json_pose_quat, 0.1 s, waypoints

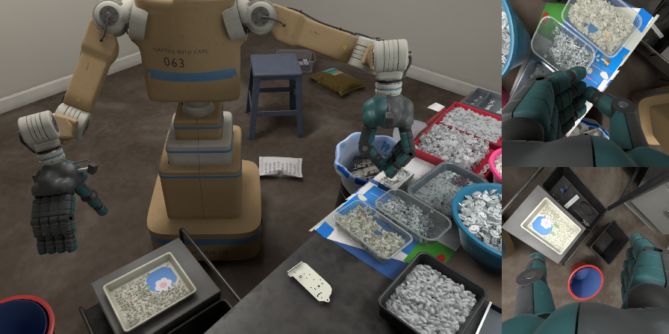R 647 -250 690, 34 22 -91, 92 -25 29, 156, tips 0 -96 181, 43 93 184, 14 93 184, -14 93 184, -43 93 184. L 572 544 830, 29 9 -95, -24 -96 -16, 0, tips 0 9 178, 43 -9 182, 14 -9 182, -14 -9 182, -43 -9 182. Camera 1357 188 1457, -78 1 -63, 1 100 0
{"right": {"position": [0.647, -0.250, 0.690], "rotation": [0.021, 0.763, 0.612, 0.209], "gripper": 0.156, "thumb": [0.000, -0.096, 0.181], "index": [0.043, 0.093, 0.184], "middle": [0.014, 0.093, 0.184], "ring": [-0.014, 0.093, 0.184], "little": [-0.043, 0.093, 0.184]}, "left": {"position": [0.572, 0.544, 0.830], "rotation": [0.065, -0.979, 0.131, -0.139], "gripper": 0.000, "thumb": [0.000, 0.009, 0.178], "index": [0.043, -0.009, 0.182], "middle": [0.014, -0.009, 0.182], "ring": [-0.014, -0.009, 0.182], "little": [-0.043, -0.009, 0.182]}}

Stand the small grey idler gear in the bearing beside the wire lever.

{"right": {"position": [0.647, -0.251, 0.691], "rotation": [0.016, 0.765, 0.609, 0.207]}, "left": {"position": [0.549, 0.573, 0.824], "rotation": [0.065, -0.983, 0.129, -0.116], "thumb": [0.000, 0.007, 0.176], "index": [0.043, -0.008, 0.182], "middle": [0.014, -0.008, 0.182], "ring": [-0.014, -0.008, 0.182], "little": [-0.043, -0.008, 0.182]}}
